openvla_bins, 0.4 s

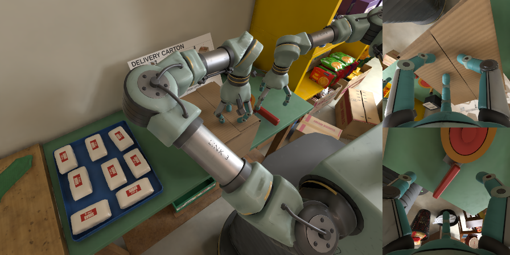R 335 -122 882, 2 62 78, 75 -52 40, 125, tips 0 -71 147, 61 35 147, -61 35 146. L 133 -40 690, 2 63 78, -85 42 -32, 50, tips 0 33 147, 28 -16 146, -28 -16 147. Base. Camera 733, -2 -63 -78

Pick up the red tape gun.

129 128 128 129 130 131 225 128 128 128 128 128 128 128 128 128 128 128 128 128 128 128 92 128 128 128 128 128 128 127 128 128 128 128 128
